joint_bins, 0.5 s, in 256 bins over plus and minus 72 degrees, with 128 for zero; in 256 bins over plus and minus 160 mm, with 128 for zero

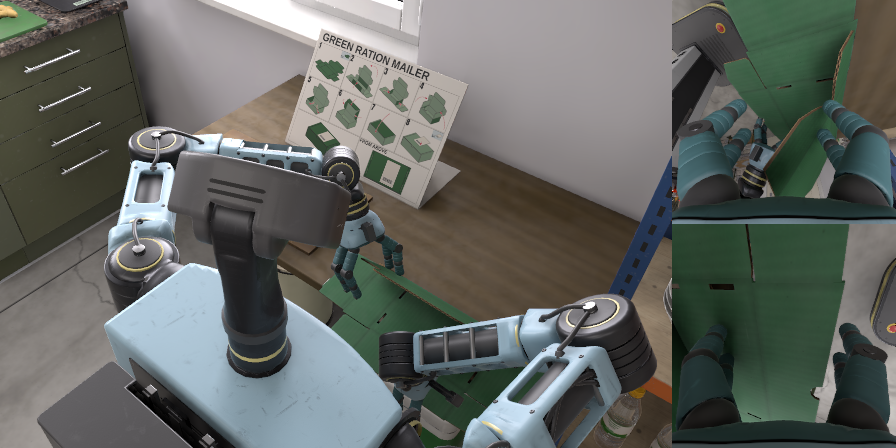R joints 99 14 -129 122 -133 68 126, 396 -43 843, 49 -1 -87, -87 3 -49, 112, tips 18 -67 130, 19 66 131, -19 66 131, -19 -68 131. L joints 89 54 -94 106 -74 68 29, 450 128 960, -6 -41 -91, 94 -32 8, 79, tips 19 48 131, 19 -47 131, -19 -47 131, -19 47 131. Torso joints 704. Base. Camera -209 -310 1815, 58 46 -68, 63 -77 1

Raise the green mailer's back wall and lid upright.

128 128 128 128 128 128 128 229 129 129 128 128 128 128 128 128 128 128 129 128 129 128 123 140 113 130 136 198 128 131 128 128 126 128 128 126 128 128 132 128 128 128 128 128
